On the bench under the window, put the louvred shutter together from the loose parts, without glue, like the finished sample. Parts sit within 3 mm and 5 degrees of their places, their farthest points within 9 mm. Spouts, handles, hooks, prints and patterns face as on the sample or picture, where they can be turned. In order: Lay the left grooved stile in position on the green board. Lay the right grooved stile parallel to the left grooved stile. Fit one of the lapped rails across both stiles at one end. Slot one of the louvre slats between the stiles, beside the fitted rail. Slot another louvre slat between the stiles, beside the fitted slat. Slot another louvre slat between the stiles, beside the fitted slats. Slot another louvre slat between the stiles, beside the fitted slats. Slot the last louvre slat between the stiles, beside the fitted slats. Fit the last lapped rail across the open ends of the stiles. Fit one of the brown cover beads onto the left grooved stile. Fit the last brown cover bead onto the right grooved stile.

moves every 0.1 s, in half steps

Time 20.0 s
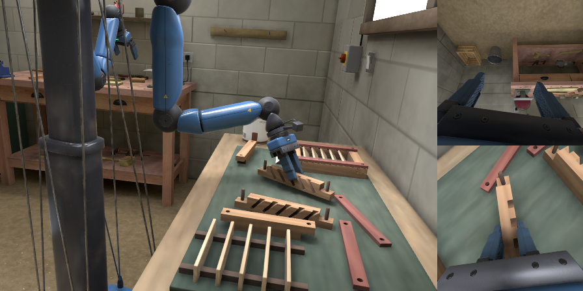C517 R566600500541583462431500427028e463562523 L389527692512578561406488533094e374547611

R498508501
R497516503499500503500
R499516503
R500514500
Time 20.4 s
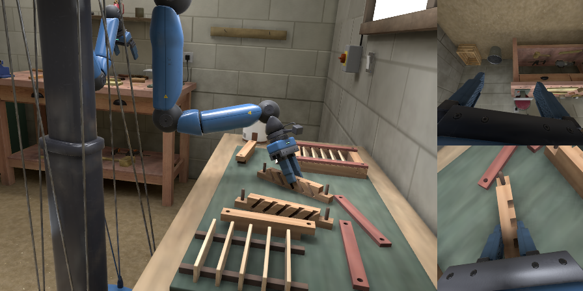C517 R566603501540583461431499427028e463562523 L389527692512578561406488533094e374547611

hold
R498502501
hold
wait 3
R499502498500500500510
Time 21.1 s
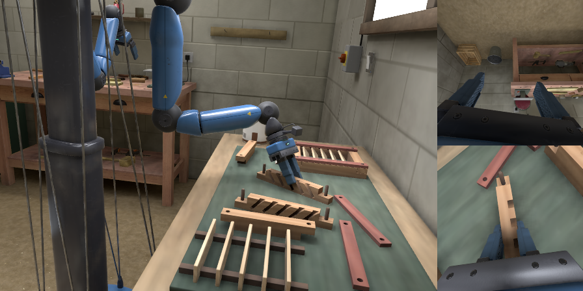C517 R565603501540583461431499427028e462562523 L389527692512578561406488533094e374547611

R499502498500500500509
hold
R502500499
hold
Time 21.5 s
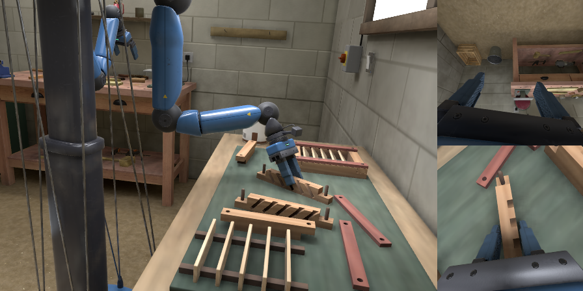C517 R565604501540583461431499427037e462562523 L389527692512578561406488533094e374547611

hold
hold
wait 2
R500486500
R500472500
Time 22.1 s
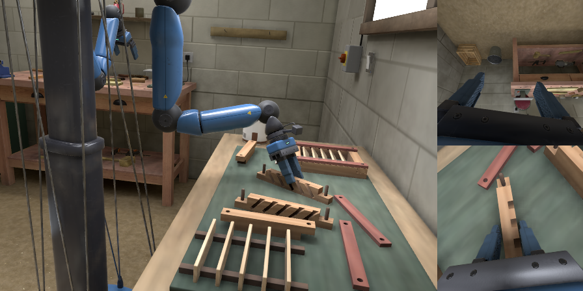C517 R566601501540583461431499427037e462562523 L389527692512578561406488533094e374547611

R500462500
R500458500
R499460498
R499470498
